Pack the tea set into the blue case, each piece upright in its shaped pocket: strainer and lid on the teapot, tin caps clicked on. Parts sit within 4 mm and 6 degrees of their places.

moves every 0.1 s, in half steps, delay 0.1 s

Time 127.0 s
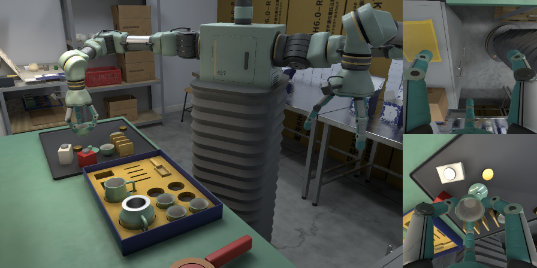C522 R385607528499600500548500588047t500468646i528516646m474515646e398535595 L584568424500600500412500547142t500582647i571459647m429459647e646520456

R622498412e482500398
R622496412
R620498413
R619498412
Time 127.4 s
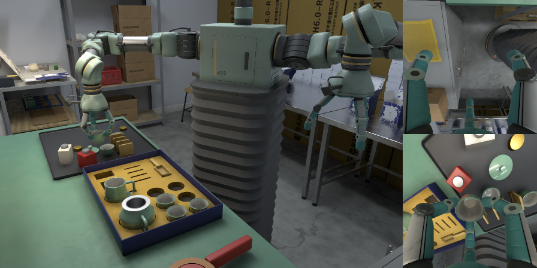C522 R407606511499600500548500588047t500468646i528516646m474515646e395535580 L584569424500600500412500547142t500582647i571459647m429459647e646520456

R620498410
R620498410
R620498410
R620498413
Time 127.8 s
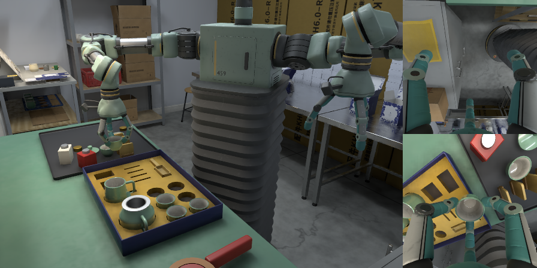C522 R426607496499600500548500588047t500468646i529516646m474515646e396537559 L584569424500600500412500547142t500582647i571459647m429459647e646520456

R620498413
R620498413i487492495m510493496e553506360
R619496412
R619496412
